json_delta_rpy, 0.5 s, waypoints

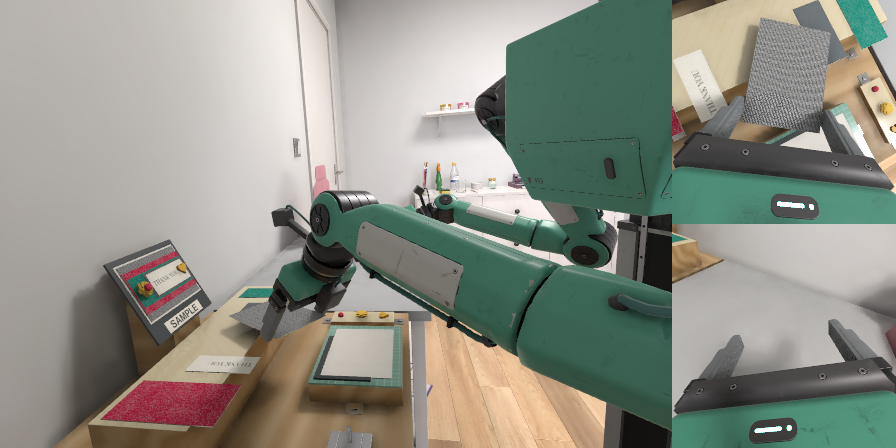R 288 -540 106, 94 -17 -28, -5 -92 38, 110. L 602 -31 102, 33 -47 -82, -83 -56 -1, 99. Base. Camera 631 518 354, -18 -97 -19, -98 20 -7

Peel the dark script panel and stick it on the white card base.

{"right": {"position": {"x": 0.1, "y": 0.1, "z": 0.0}}, "left": {"position": {"x": -30.3, "y": 20.6, "z": -4.1}, "rotation": {"roll": 0.8, "pitch": 1.1, "yaw": -21.6}, "grip": 0.89}, "base": {"forward": 0.0, "left": 0.1, "turn_left": 0.0}}
